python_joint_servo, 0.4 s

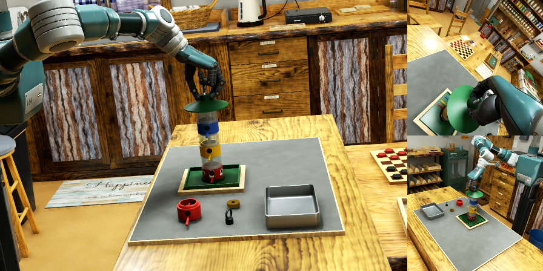R joints 118 32 -112 103 -102 60 -115, 582 -19 256, -1 0 -100, 98 19 -1, 21, tips 15 28 125, 23 64 125, 7 64 125, -10 40 61, -21 40 55. Torso joints 729. Base. Camera 790 -1610 644, -13 95 -30, 99 11 -10
arm.servo_j([2.060, 0.556, -1.947, 1.795, -1.773, 1.051, -2.001])
arm.gripper.move(0.021)
arm.move_thumb(0.015, 0.028, 0.125)
arm.move_index(0.023, 0.064, 0.125)
arm.move_middle(0.007, 0.064, 0.125)
arm.move_ring(-0.010, 0.040, 0.061)
arm.move_little(-0.021, 0.040, 0.055)
torso.move(0.729)
base.move(0.000, 0.000, 0.000)

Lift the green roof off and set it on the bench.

arm.servo_j([2.069, 0.554, -1.938, 1.786, -1.756, 1.060, -2.014])
arm.gripper.move(0.006)
arm.move_thumb(0.016, 0.038, 0.122)
arm.move_index(0.023, 0.059, 0.124)
arm.move_middle(0.006, 0.060, 0.123)
arm.move_ring(-0.010, 0.041, 0.057)
arm.move_little(-0.021, 0.041, 0.052)
